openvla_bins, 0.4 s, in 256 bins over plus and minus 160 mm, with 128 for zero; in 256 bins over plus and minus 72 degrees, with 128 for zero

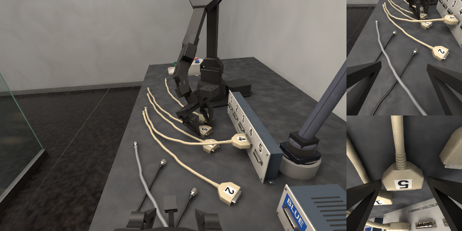R 112 46 670, 44 89 15, 67 -43 60, 66. L 4 166 310, 5 9 100, 100 0 -5, 66. Camera 414, -8 -85 -52

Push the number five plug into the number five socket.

129 129 128 128 128 128 213 128 128 128 128 128 128 255
